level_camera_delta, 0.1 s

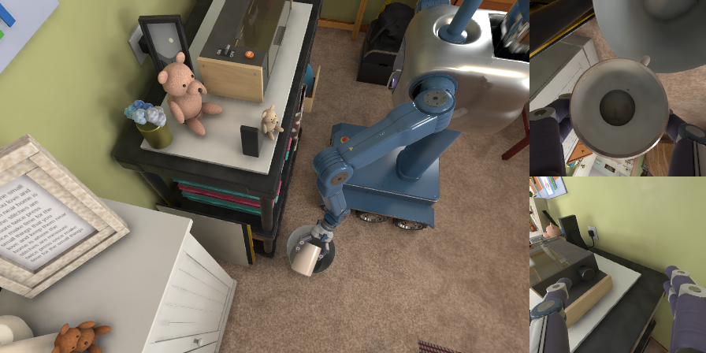R 15 508 1131, -81 33 -48, -49 7 87, 126, tips 0 -75 146, 12 74 147, -12 74 147. L 160 1265 259, -46 69 -56, 89 34 -31, 82, tips 0 51 146, 12 -48 146, -12 -48 146. Camera 1628, -2 90 44, 100 2 0

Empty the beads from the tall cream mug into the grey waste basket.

R500500500i500500500m500500500 L497499502518492499485t500466495i500527497m500528497
